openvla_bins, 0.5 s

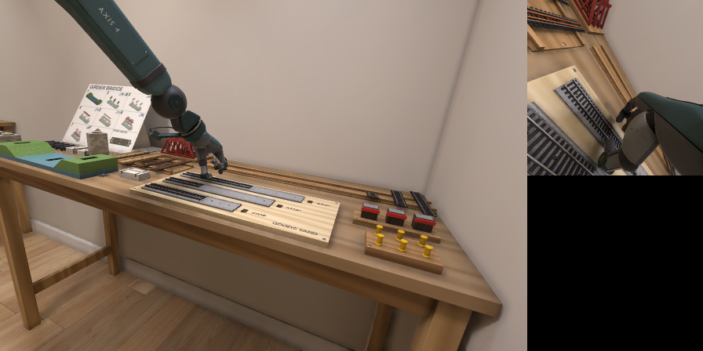R -133 6 682, 21 96 17, 42 -25 87, 23, tips 17 21 107, 17 73 108, 6 44 74. Base. Camera 226, 8 -96 -27

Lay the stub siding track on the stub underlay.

141 98 129 146 157 157 60 128 128 128 128 128 128 128 128 128 128 128 128
